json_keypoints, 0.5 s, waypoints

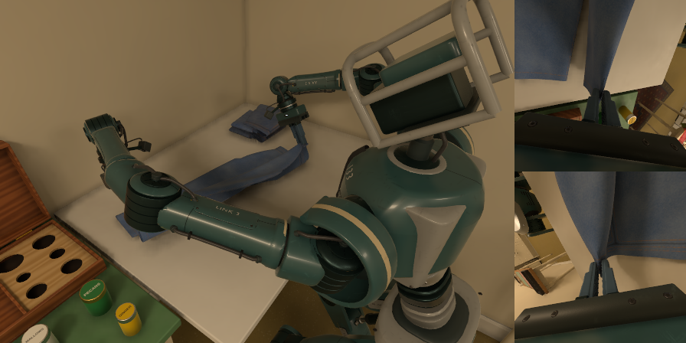R 462 -266 871, -54 1 -84, 84 -4 -54, 8. L 528 331 911, -38 0 -93, -92 6 38, 7. Base. Camera -88 558 1465, 54 -59 -60, -73 -68 1
{"right": {"points": [526.3, -266.7, 972.0, 449.7, -265.2, 878.6, 473.3, -266.4, 863.4]}, "left": {"points": [573.0, 331.4, 1022.0, 515.4, 332.2, 915.9, 540.1, 330.5, 905.9]}, "base": [0.0, 0.0, 0.000]}

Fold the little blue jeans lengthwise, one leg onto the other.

{"right": {"points": [543.2, -267.1, 961.2, 464.2, -265.6, 870.0, 485.1, -266.7, 855.5]}, "left": {"points": [590.8, 330.6, 1004.3, 530.6, 331.3, 899.7, 554.1, 329.6, 889.3]}}
